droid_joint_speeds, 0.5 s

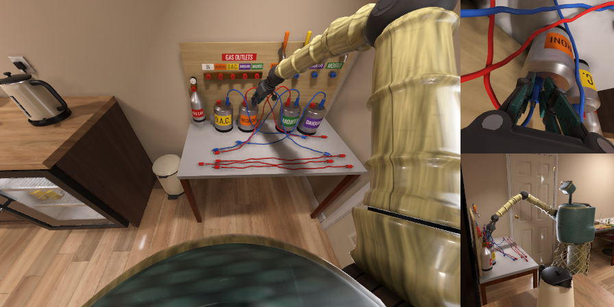R joints 128 20 14 77 -8 -22 -30, 1014 -277 222, 53 23 -82, -41 91 0, 19. Torso joints 557. Base. Camera 130 -10 686, 69 -8 -72, -12 -99 0

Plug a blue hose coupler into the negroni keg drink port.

[0.00, 0.01, 0.01, 0.00, 0.00, 0.01, -0.01, 0.69, 0.002, 0.000, 0.000, 0.000]
